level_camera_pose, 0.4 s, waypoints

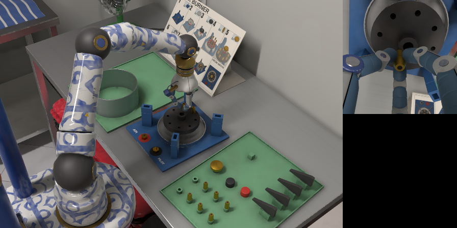R 47 1022 1129, -1 100 -1, -34 1 94, 9, tips 0 -12 146, 10 6 147, -11 6 146. Base. Camera 1175, 0 69 73, 100 0 0
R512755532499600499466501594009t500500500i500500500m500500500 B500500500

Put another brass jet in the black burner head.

R513762548499600500462500592000t500516492i480489487m520489487
